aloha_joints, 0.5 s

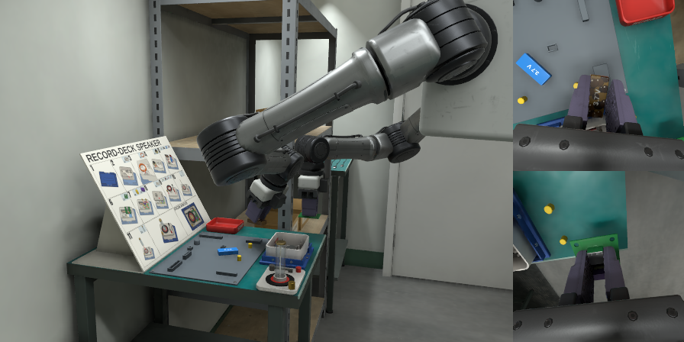R joints 46 28 -73 104 52 -93 49, 432 -85 76, -1 0 -100, 34 -94 0, 15. L joints 58 26 -92 102 29 -75 81, 511 61 86, 50 -3 -87, -6 -100 0, 21. Torso joints 431. Base. Camera -149 964 410, 58 -79 -18, -81 -59 1
[1.019, 0.462, -1.598, 1.788, 0.504, -1.316, 1.419, 0.22, 0.799, 0.481, -1.268, 1.814, 0.902, -1.631, 0.860, 0.16, 0.431, 0.000, 0.000, 0.000]

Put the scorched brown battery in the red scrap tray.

[1.097, 0.275, -1.573, 1.325, 0.677, -1.057, 1.098, 0.18, 0.799, 0.481, -1.268, 1.814, 0.902, -1.630, 0.860, 0.11, 0.431, 0.000, 0.000, 0.000]
